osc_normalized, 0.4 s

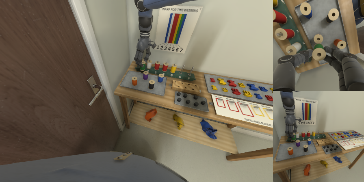R 742 148 146, -1 0 -100, -90 44 1, 30, tips 0 -28 176, 15 25 178, -15 25 178. Base. Camera 131 20 541, 63 18 -76, 28 -96 0

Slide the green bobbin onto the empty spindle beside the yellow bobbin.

[0.174, -0.524, 0.156, 0.010, 0.007, 0.187, 0.80, 0.000, 0.010, -0.006, 0.000, -0.009, -0.006, 0.000, -0.009, -0.003, 0.000, 0.000, 0.000]
